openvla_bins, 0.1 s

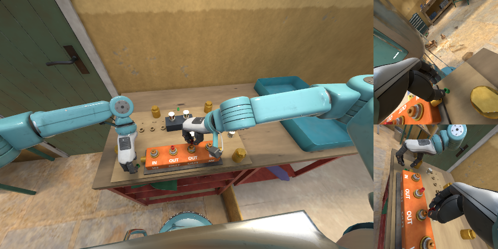R 21 61 469, 0 62 78, -80 -47 37, 5, tips 15 35 124, 24 56 125, 6 55 125. L -205 147 483, 0 63 78, -19 -76 62, 26, tips 15 -26 125, 24 -67 126, 7 -67 125. Base. Head -8 51. Camera 536, 0 -63 -78

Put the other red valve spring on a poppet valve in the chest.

128 128 128 128 128 128 0 128 128 128 128 128 128 128 128 128 128 128 128 128 128 128 69 128 128 128 128 128 128 128 128 128 128 128 128 128 128
